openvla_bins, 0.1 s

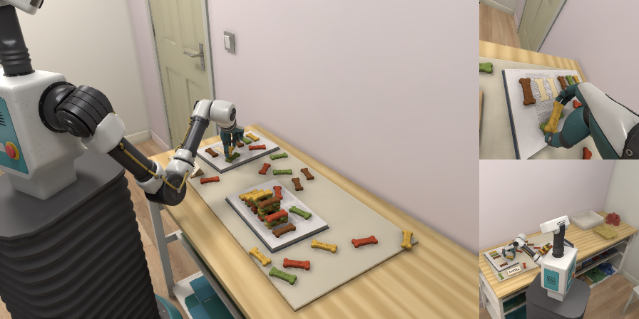R -38 -39 1391, 5 86 50, 20 -50 84, 64, tips 15 5 124, 24 84 126, 7 85 125, -10 43 56, -22 41 51. Base. Camera 734, -5 -86 -51

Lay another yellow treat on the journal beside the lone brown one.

125 126 132 127 116 120 131 128 128 128 128 128 128 128 128 128 128 128 128 128 128 128 128 128 128
